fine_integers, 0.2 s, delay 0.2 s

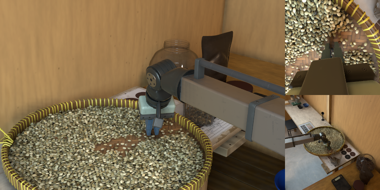R 923 -236 21, 29 -24 -93, -63 -78 0, 13. Camera 283 590 591, 58 -71 -40, -76 -65 3
92316,-23587,2143,27926,-9851,5491,1256

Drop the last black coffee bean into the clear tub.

92410,-23792,2006,28203,-9961,4781,1256
